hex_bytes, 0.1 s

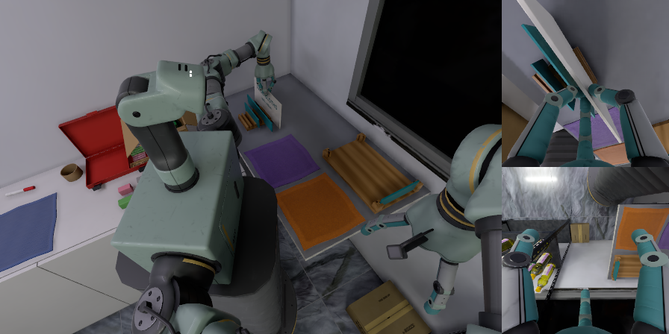R 232 454 155, 0 100 0, 10 0 100, 142, tips 0 -82 147, 71 41 147, -71 41 147. L -8 706 1056, 0 100 0, 91 0 42, 9, tips 0 14 147, 6 -5 148, -13 -8 147. Base. Camera 851, -9 77 63, 99 12 0

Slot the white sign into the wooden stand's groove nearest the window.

8008008008008008000008008008008008008008008008008057FE7AC800800800FFF8007A57C679483979E86883E7A9800800800
